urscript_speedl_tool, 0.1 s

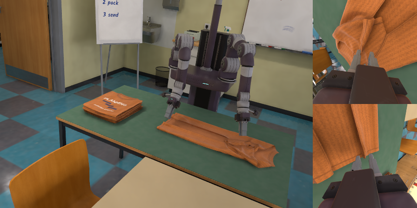R 151 765 1531, -28 81 -52, -38 -59 -72, 26. L 590 755 1371, 3 86 -52, -4 52 85, 26. Base. Camera 820, 4 41 91, 99 -10 0

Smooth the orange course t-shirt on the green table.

speedl(in_tool([-0.002, 0.010, -0.062, 0.11, 0.00, 0.00]), a=5) # right
rq_move(185) # right
speedl(in_tool([0.003, -0.002, -0.067, -0.07, -0.01, 0.01]), a=5) # left
rq_move(185) # left
set_base([0.000, 0.000, 0.00])
